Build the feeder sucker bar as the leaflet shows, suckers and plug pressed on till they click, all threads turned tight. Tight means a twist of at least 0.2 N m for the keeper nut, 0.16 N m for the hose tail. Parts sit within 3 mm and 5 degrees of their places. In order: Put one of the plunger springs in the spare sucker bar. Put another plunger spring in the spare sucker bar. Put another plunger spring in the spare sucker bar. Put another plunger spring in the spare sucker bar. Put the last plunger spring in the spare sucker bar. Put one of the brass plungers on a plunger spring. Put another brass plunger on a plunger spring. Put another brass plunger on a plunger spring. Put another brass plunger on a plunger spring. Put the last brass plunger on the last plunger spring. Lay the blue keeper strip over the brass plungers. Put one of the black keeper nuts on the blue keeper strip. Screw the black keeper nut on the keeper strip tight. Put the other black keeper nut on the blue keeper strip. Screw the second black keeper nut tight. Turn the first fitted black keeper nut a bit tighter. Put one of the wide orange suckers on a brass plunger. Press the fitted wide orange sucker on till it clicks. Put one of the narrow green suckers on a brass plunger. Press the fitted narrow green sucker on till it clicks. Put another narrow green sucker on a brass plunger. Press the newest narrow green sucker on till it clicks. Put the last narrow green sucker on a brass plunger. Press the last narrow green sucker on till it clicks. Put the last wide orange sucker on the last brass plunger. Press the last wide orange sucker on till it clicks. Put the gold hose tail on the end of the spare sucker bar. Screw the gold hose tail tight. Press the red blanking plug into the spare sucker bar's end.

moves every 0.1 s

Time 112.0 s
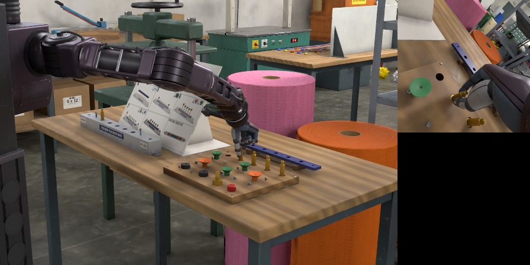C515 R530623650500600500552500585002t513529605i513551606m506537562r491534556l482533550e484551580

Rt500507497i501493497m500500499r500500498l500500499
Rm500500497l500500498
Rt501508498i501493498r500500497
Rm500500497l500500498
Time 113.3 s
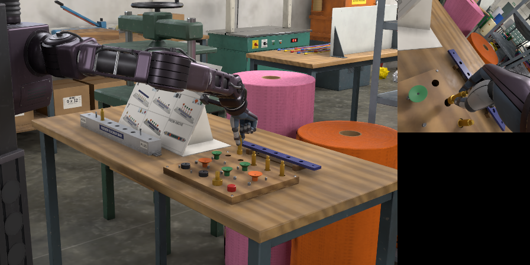C515 R529612650500600500553500585001t512530605i513550605m506537556r492535550l482534545e482552576

R460470503498499501500
R448483505497499502500
R443493505497500502500
R442498509497500502500
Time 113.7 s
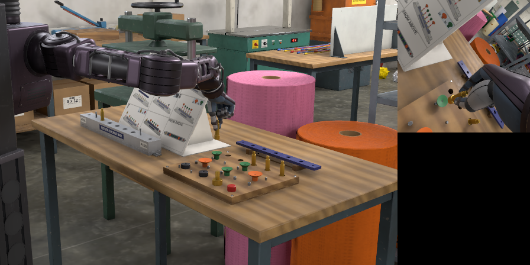C515 R510604651499600497552504585001t512530605i513550605m506537556r492535550l482534545e478552570

R444500515497499502500
R445500523496499503500
R449501529496499503500
R452501535496499503500
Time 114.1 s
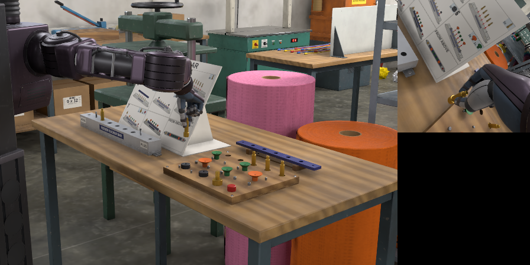C515 R489604659496600492551509585001t512530605i513550605m506537556r492535550l482534545e482551575

R455500538497500503500
R457500541497500503500
R459500543496500503500e518486566
R461500545496499503500e512485572
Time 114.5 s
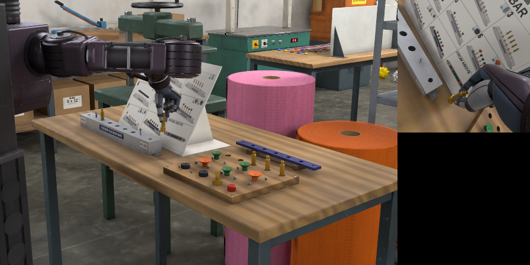C515 R472604675492599487551515585001t512530605i513550605m506537556r492535550l482534545e491547599

R463499546496499502500e506484571
R464500546497499502500e498489570
R464499546497500502500e491484569
R465501546497500502500e484484567
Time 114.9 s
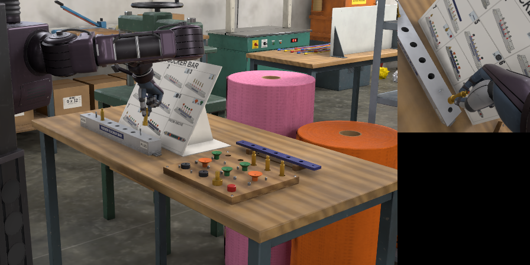C515 R457604693489598482549521584001t512530605i513550605m506537556r492535550l482534545e491541628

R465499547497500502500e478481564
R464499546498499502500e475487558
R464499546498499502500e472493554
R464500545498499502500e470499549
